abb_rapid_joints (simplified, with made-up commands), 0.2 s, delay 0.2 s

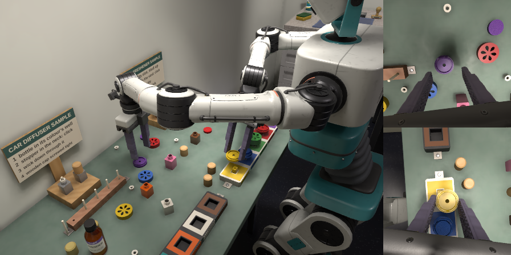R joints 86 -10 -92 101 -102 75 30, 269 194 881, 4 28 -96, 99 -13 0, 48. L joints 98 44 -110 70 -79 79 -147, 559 343 862, -1 -1 -100, 17 -99 0, 64. Torso joints 329. Base. Camera -109 881 1538, 51 -64 -58, -80 -60 -5
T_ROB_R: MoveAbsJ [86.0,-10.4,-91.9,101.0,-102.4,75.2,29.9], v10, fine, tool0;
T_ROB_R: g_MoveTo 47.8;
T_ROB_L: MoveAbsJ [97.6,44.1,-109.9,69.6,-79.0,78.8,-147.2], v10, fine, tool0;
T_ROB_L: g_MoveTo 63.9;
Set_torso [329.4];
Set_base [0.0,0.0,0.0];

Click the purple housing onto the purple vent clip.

T_ROB_R: MoveAbsJ [84.4,-14.3,-94.0,98.2,-104.6,73.7,31.5], v80, fine, tool0;
T_ROB_R: g_MoveTo 38.3;
T_ROB_L: MoveAbsJ [94.3,42.8,-110.0,66.0,-79.8,75.8,-147.9], v80, fine, tool0;
Set_base [0.1,0.1,0.0];
